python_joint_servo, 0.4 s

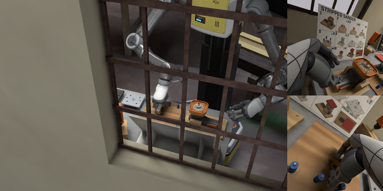R joints 35 29 -71 107 4 -77 75, 558 -29 3, 3 0 -100, 99 15 3, 18, tips 16 26 122, 18 75 124, 7 47 80, -11 43 71. L joints -7 31 19 122 77 -69 28, 494 344 147, 7 -82 -57, -100 -8 0, 27, tips 15 -29 134, 24 -72 136, 6 -72 135, -11 -73 131. Torso joints 811. Base. Camera 1701 728 1358, -59 -45 -67, -58 81 -4
right.servo_j([0.612, 0.498, -1.236, 1.871, 0.078, -1.346, 1.310])
right.gripper.move(0.018)
right.move_thumb(0.016, 0.026, 0.122)
right.move_index(0.018, 0.075, 0.124)
right.move_middle(0.007, 0.047, 0.080)
right.move_ring(-0.011, 0.043, 0.071)
left.servo_j([-0.131, 0.539, 0.327, 2.133, 1.340, -1.213, 0.497])
left.gripper.move(0.027)
left.move_thumb(0.015, -0.029, 0.134)
left.move_index(0.024, -0.072, 0.136)
left.move_middle(0.006, -0.072, 0.135)
left.move_ring(-0.011, -0.073, 0.131)
torso.move(0.811)
base.move(0.000, 0.000, 0.000)

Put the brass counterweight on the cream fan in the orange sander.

right.servo_j([0.610, 0.498, -1.237, 1.872, 0.077, -1.347, 1.310])
right.gripper.move(0.001)
right.move_thumb(0.016, 0.032, 0.121)
right.move_index(0.018, 0.069, 0.122)
right.move_middle(0.007, 0.047, 0.077)
right.move_ring(-0.011, 0.043, 0.069)
left.move_index(0.024, -0.073, 0.135)
